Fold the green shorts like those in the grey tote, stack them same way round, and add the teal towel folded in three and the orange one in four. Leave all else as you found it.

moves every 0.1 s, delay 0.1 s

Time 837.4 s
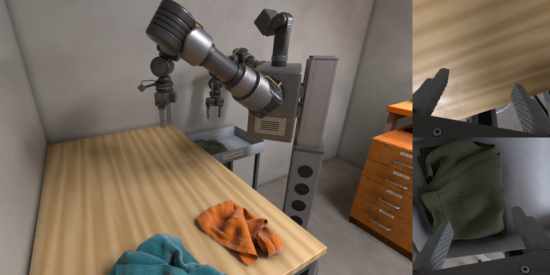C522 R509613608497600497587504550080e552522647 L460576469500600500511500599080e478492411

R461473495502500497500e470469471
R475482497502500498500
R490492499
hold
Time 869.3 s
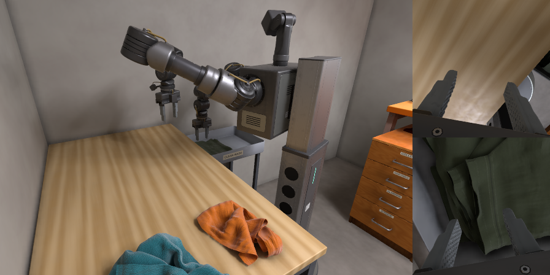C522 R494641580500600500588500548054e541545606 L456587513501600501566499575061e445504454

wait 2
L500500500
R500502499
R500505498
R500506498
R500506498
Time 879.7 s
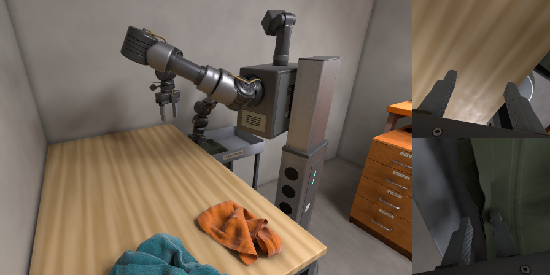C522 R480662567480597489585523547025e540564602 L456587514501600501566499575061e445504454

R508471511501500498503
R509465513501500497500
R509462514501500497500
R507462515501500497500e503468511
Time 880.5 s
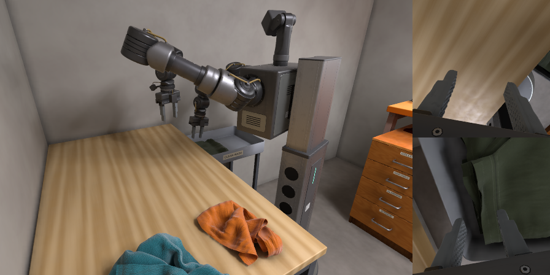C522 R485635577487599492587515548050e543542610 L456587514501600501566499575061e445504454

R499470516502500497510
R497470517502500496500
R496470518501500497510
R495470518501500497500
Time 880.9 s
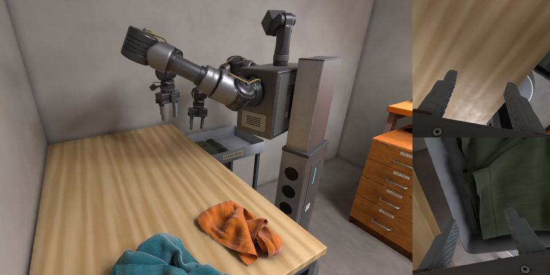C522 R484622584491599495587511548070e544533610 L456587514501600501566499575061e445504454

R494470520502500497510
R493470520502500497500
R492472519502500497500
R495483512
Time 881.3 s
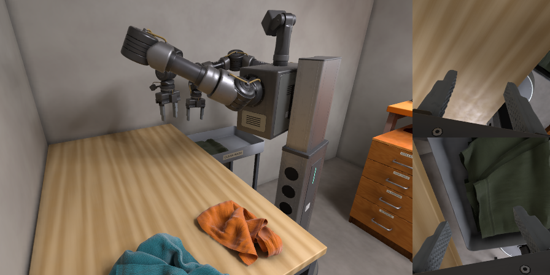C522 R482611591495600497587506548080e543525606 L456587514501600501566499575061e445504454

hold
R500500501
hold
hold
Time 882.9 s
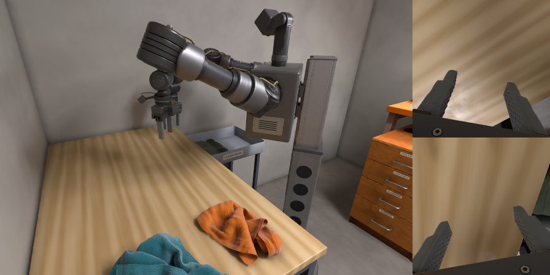C522 R451609539497600496559505580080e503525576 L462587456500600501528499596061e477504398

R501499502 B500500541
L500500502 B500500527
R500500503 B500500513
L499500503
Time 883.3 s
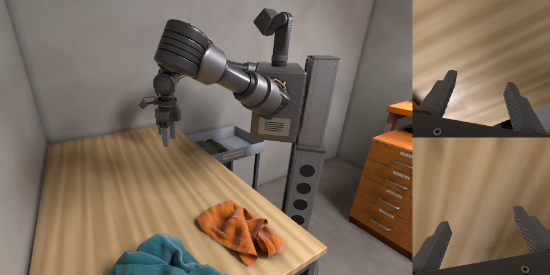C522 R448609527497600496552505585080e496524568 L466587445500600501520499598061e486504389

R500500502
hold
hold
hold
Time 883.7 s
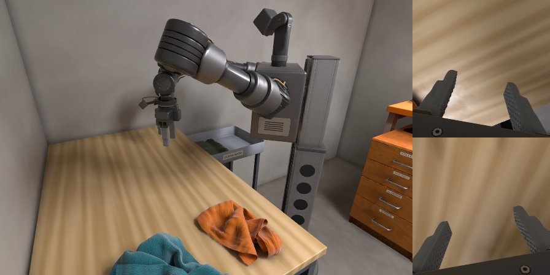C522 R448609527497600495552505585080e496524569 L466587446500600501520499598061e486504389

R500498500 L500498500
R500492501e500492500 L500492501e500492500
R500483501e500484500 L500483501e500483500
R501475500e500476500 L501475500e501477500
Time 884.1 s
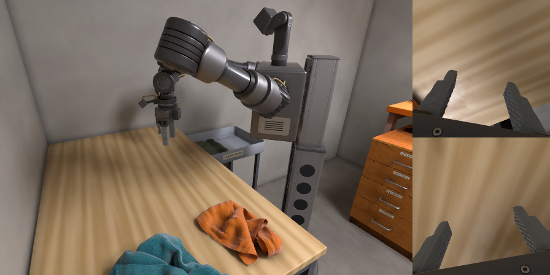C522 R448605528497600495552505585080e496521569 L466583446500600501520499598061e486501389

R501473500e501475500 L501473500e501476499
R500474500e500476500 L501474500e501477500
R500477500e500477500 L500477500e500477500
R500480500e500479500 L500480500e499478500
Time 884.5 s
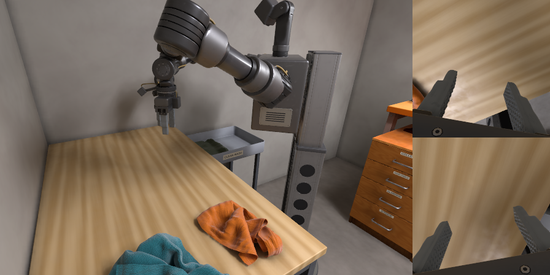C522 R448595527497600495552505585080e496511569 L466573446500600501520499598061e487491389

R500485500e499483500 L500485500e498481500
Re499491500
hold
hold
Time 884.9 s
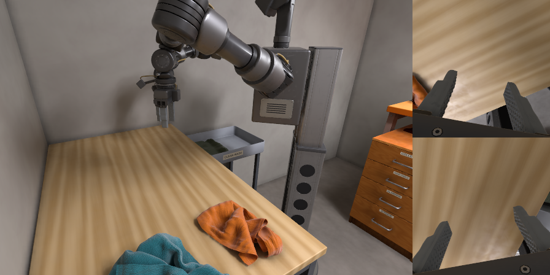C522 R449591527497600495552505585080e496507569 L466569446500600501520499598061e486486389

hold
hold
hold
B500500504
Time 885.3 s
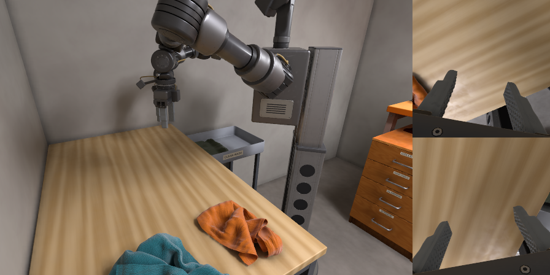C522 R448591527497600495552505585080e496507569 L466569446500600501520499598061e486486389

B500500513
B500500525
L501500498 B500500538
R501499497 B500500550
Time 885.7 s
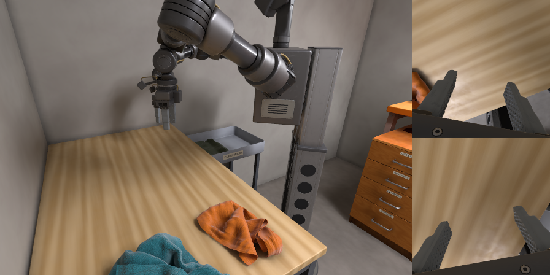C522 R447591518498600495546506588080e492507563 L470569439500600501513499599061e493486383

B500500559
B500500567
R500500500 L501499499 B500500573
B500500577
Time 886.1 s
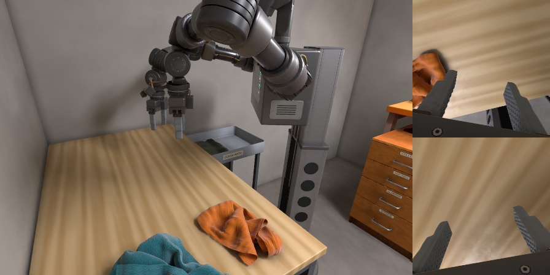C522 R446591491499600495529505596080e481507543 L484569417500600501494499600061e517486367

B500500579
B500500578
B500500575
B500500570
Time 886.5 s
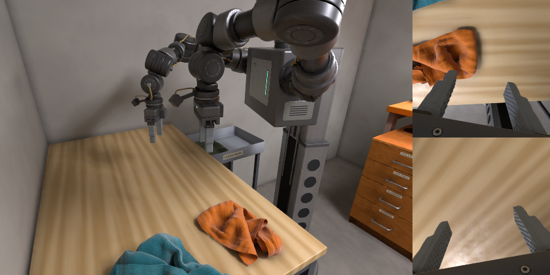C522 R451591458500600495506505600080e474507517 L505569395500600501472499596061e550486354

B500500564
B500500554
L499500501 B500500544
B500500533
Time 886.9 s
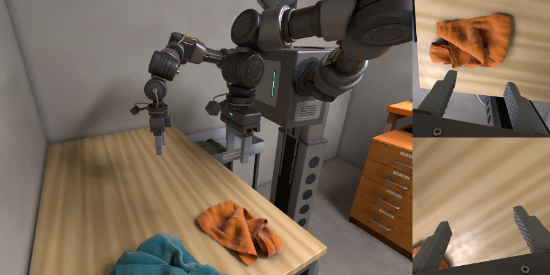C522 R460591436501600495490505599080e473507498 L524569382499600501456499590061e574486350

R499500502 B500500521
B500500509
R499500502 L498499502 B503500507
B508500516
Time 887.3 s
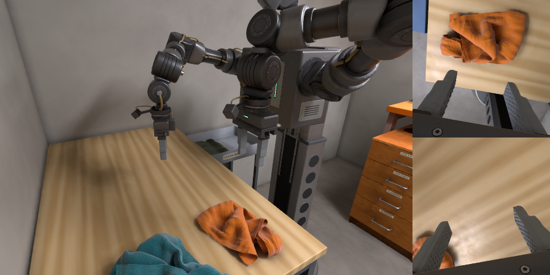C522 R462591431501600495485505599080e472507493 L528569380499600501452499588061e580486349

R499500500 B514500529
R500501497 L500502497 B520501541
L501502497 B525501551
L501501498 B528502559
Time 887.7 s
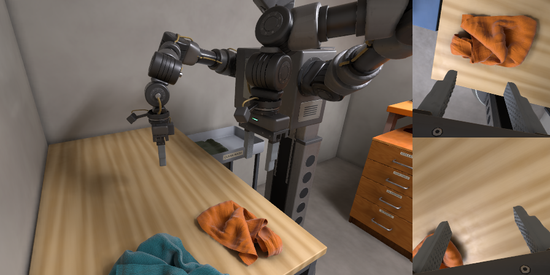C522 R463591417501600495476506597080e468507483 L533569372499600501444499583061e586486347

B532502567
R501499500 L501499500 B535502573
B537503576
B537503579
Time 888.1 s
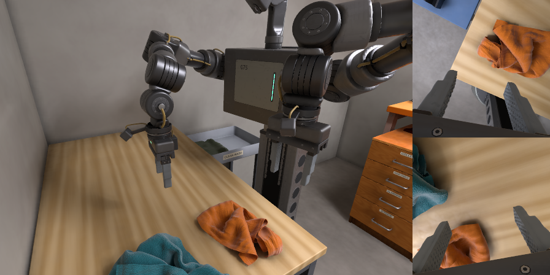C522 R472591382503600495455506589080e462507445 L550569355499600501427499568061e610486342

B538503580
B537503577
B536503575
B534503570
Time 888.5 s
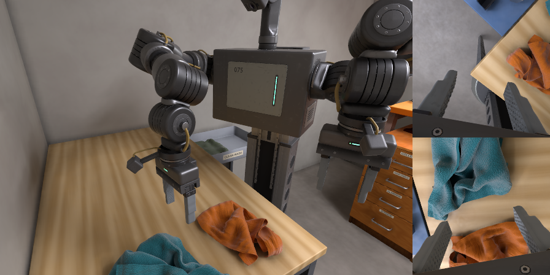C522 R489591350504600496435505576080e464507409 L571569342499600500413499549061e632486343

B531502563
B527502555
B522502547
R499499502 L499499502 B517501536
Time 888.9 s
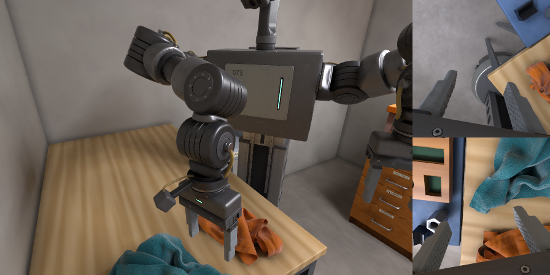C522 R505592330504600497423505564080e471507383 L588569335499600500406499534061e647486347

B512501525
B507501514
R498500501 L498499500
hold
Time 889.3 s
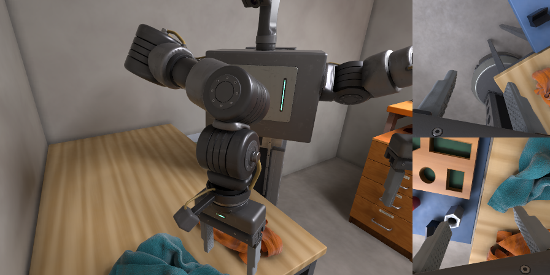C522 R510591325504600497420505560080e473507376 L592569334499600500404499529061e651486349

hold
L500500501
hold
hold
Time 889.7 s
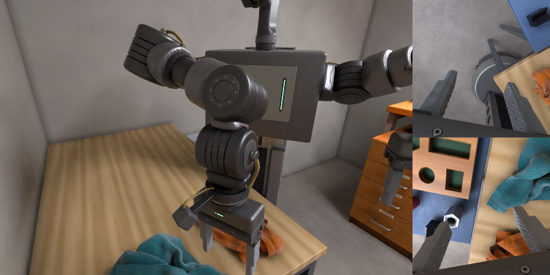C522 R510591325504600497420505560080e473507376 L592569334499600500404499529061e651486349

hold
hold
R487497500500501500496 L484503500500501500497
R474495500501502501492 L468506499500503500495
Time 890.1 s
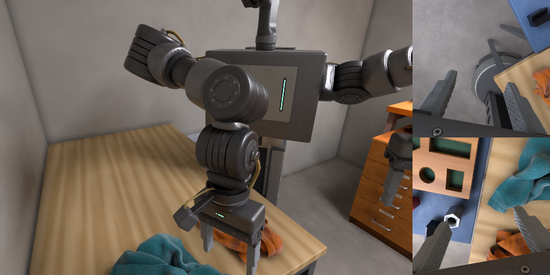C522 R509591325504600497420505560080e472507376 L591570334499600500404499529061e649486348

R464495499501502501500e482490505 L458509499500504499500
R463497500501502501496e483488506 L456510500500504500495
R465496500501502501500 L458511501500503500500
R469497501501502501496 L460511501500503500500
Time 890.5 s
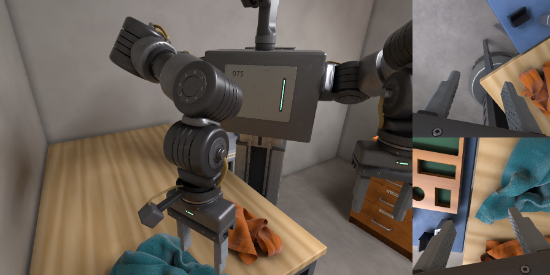C522 R495589325503600498422503563068e465503379 L574574334500600500406500534054e632485341

R469497500501502502500 L461512501499504500500
R467499500501502502496 L460514501499504500496e458503490
R467500500501502501500 L459514501500503500500e458504492
R468500501501502501500 L460514501500503500500e459506493
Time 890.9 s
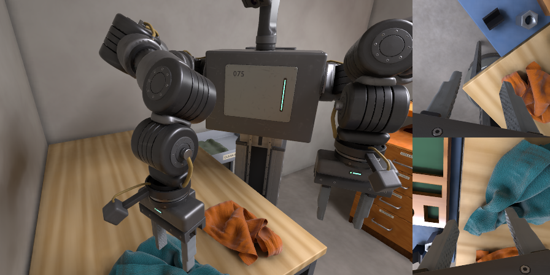C522 R482589325501600500424501565060e459503381 L558579335501600500408501539050e615487336

R469500501500502501500 L460515502500504501500
R470501501500502501496 L461517502500504501500
R471503501500502500500 L461518503500503500500
R470505501500503500500 L460520503500503500497
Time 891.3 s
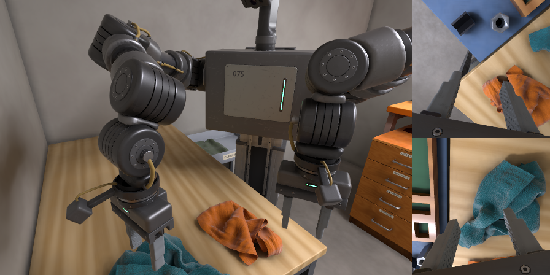C522 R471589325500600500426500567056e454503382 L544585335500600500410500543050e603490335

R470507501500503500500 L460521504499504500500
R470508501500503500496 L461522504499504501500
R472508501500502500500 L462523504500503501500
R472509501500502500500 L462524504500503501500e459517506
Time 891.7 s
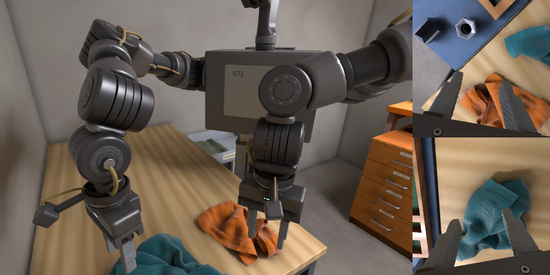C522 R458592326500600500429500570052e446505385 L526594337500600500412500548047e582499334

R473510501500502500500 L461525505500504500500
R474511501500503500500 L464524505499504500500
R483507501 L476517504500502500497
R493503500500501501497 L491506501500500501497
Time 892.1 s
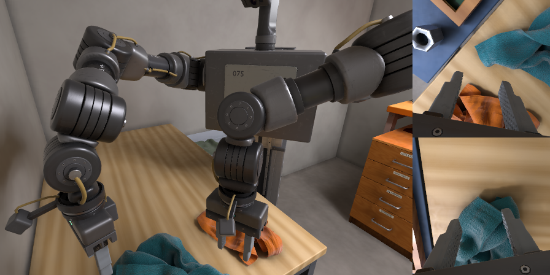C522 R448596326501600500431500572052e442508386 L512604339501600500414501552047e567506338

R500499500500500501497 L500500500500500501497
hold
hold
hold
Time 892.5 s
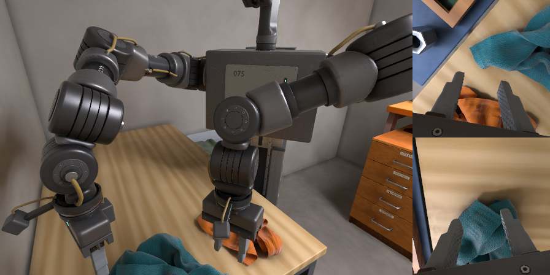C522 R448596326500600500431500572049e443508386 L513604339500600500414500552044e567506338

hold
hold
hold
hold
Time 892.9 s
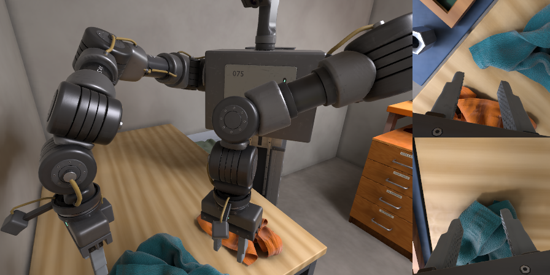C522 R448596326500600500431500572049e442508386 L512604339500600500414500552044e567506338

hold
R498497509500503500504 L500507498
R496494518500506500509 L500514496
R492490527499509500500 L500521495
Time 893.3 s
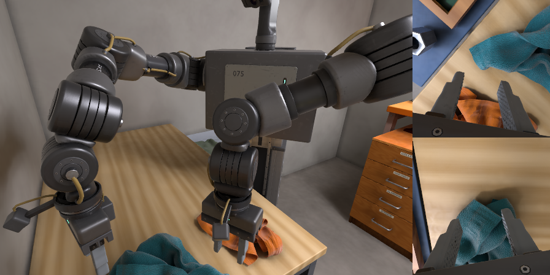C522 R447595330500600500434500575058e439507388 L512606338500600500414500552044e567508337

R491489531500510500505 L500523496499500500497
R490488535500511500500e469487526 L500526495499500500497
R490488535500512499504e470487528 L500527494
R491488535500512499500 L501527493
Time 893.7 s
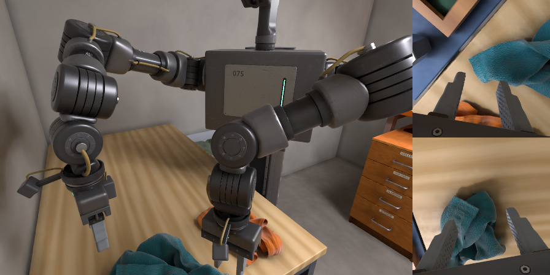C522 R444591343500600499445501584067e426502399 L512616336500600500414500552041e565515337

R491489534501512500503 L501526494
R492490530501510500500 L499522495
R494492523500508500500e486491519 L500517496
R497495514 L500510498
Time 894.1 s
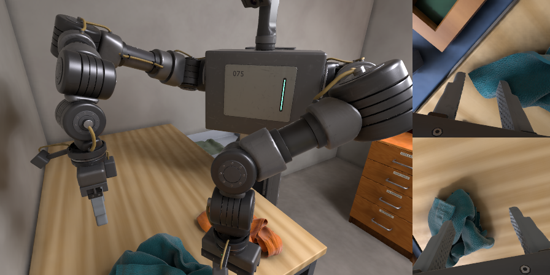C522 R440587355500600499458501591070e417499408 L512626334500600500414500552041e564522337

R499498506 L500504499
L500501500500500500497
hold
hold
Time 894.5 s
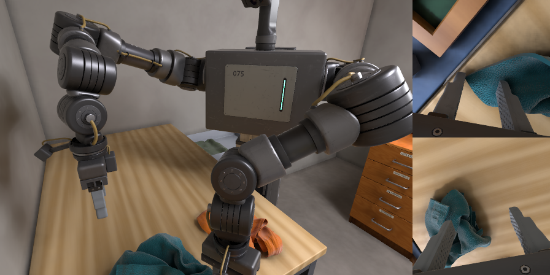C522 R440586356500600499459501591070e417498410 L512627334500600500414500552038e564523337

hold
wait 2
L500501500
L500502500500500500503
L500502500
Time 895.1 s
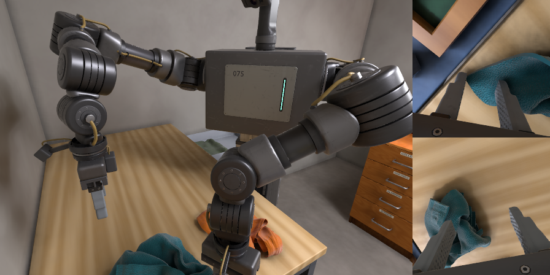C522 R440586356500600499459501591070e417498410 L512627334500600500414500552038e564523337

L500502500
L500502500500500500497
L501503500
hold
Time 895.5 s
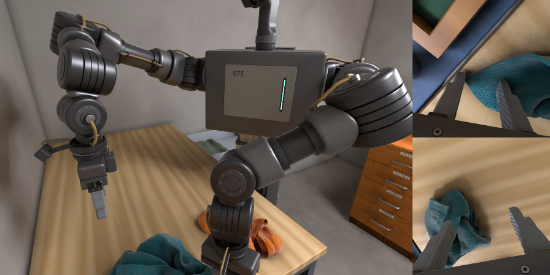C522 R440586356500600499459501591070e417498410 L512628334500600500414500552038e563524337

L500502500500500500496
hold
L499502501500500500495
hold
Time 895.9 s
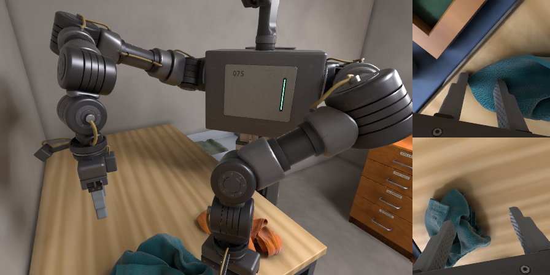C522 R440586356500600499459501591070e417498410 L512628334500600500414500552029e563524337

L499502501500500500494
L498502501
L499502501500500499494
L499502501
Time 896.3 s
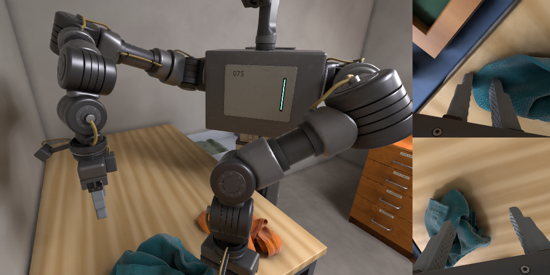C522 R440586356500600499459501591070e417498410 L511628334499600500414500552017e563524337

L499502501500500500494
hold
L499502501500500500496
L498502501
